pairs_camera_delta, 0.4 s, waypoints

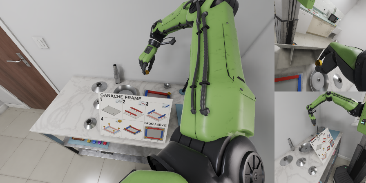R 56 -118 627, 0 67 74, -70 53 -48, 12, tips 16 29 124, 16 66 125, 6 45 62, -10 43 56. Base. Head -38 48. Camera 728, 0 -67 -74

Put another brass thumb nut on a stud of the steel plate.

position x=-1 y=+67 z=+75 rotation rx=-0.1 ry=-0.1 rz=+0.1 grip=-12 thumb thumb_x=+2 thumb_y=+12 thumb_z=-3 index index_x=+1 index_y=-12 index_z=-3 middle middle_x=+0 middle_y=+0 middle_z=+0 ring ring_x=+0 ring_y=+0 ring_z=+0 | base forward=+0 left=+0 turn_left=+0.0
